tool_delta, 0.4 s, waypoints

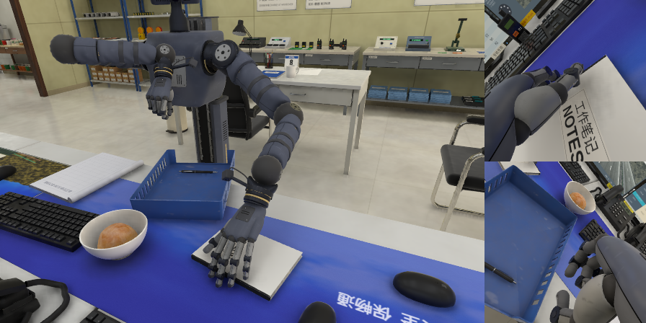R -265 318 1006, 0 100 0, -8 0 -100, 9, tips 17 30 106, 18 64 107, 6 43 74, -10 40 66, -21 39 59. L -30 513 533, -5 98 -17, 53 17 83, 21, tips 69 -87 86, 30 -119 115, 6 -127 123, -20 -120 117, -43 -102 102. Camera 510, -1 44 90, 100 3 0

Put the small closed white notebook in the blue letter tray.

R500500500500500500499t500500500i500500500m500500500r500500500l500500499 L503508501500500499501t500500500i500501501r500501500
